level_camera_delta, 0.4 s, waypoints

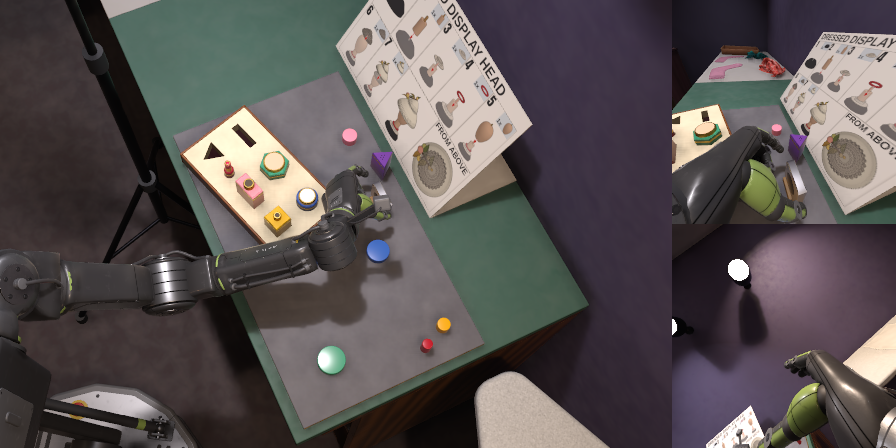R -113 1076 -40, 31 3 95, 92 -28 -28, 96, tips 15 -12 123, 21 106 124, 4 106 125, -13 107 122, -28 104 102. L 116 1404 607, 58 77 27, 43 0 -90, 52, tips 15 -1 125, 15 -91 125, 7 -44 74, -10 -40 66, -21 -39 60. Base. Camera 1486, 3 93 36, 100 -3 0

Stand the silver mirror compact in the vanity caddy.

R500500500 L513521506500501500490t500493500i500511500m500500499r500500500l500500500 B500500500
